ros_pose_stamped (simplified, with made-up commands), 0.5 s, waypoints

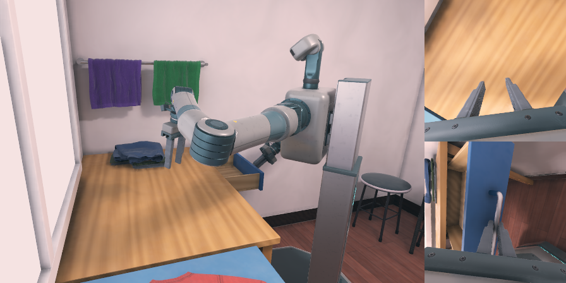R 424 -316 669, 50 62 -60, -38 -47 -80, 12. L 426 456 948, 18 0 -98, 0 -100 0, 52. Base. Camera -229 1247 1335, 50 -82 -28, -85 -53 3
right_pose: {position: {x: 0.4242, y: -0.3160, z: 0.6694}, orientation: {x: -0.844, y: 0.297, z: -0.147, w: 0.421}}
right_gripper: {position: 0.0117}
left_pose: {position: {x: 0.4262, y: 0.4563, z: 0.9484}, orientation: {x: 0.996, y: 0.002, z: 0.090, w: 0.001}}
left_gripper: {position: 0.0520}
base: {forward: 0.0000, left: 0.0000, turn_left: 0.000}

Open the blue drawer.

right_pose: {position: {x: 0.4128, y: -0.3347, z: 0.6681}, orientation: {x: -0.845, y: 0.304, z: -0.146, w: 0.415}}
right_gripper: {position: 0.0007}
left_pose: {position: {x: 0.4260, y: 0.4560, z: 0.9487}, orientation: {x: 0.996, y: 0.002, z: 0.090, w: 0.000}}
base: {forward: 0.0001, left: 0.0000, turn_left: 0.000}
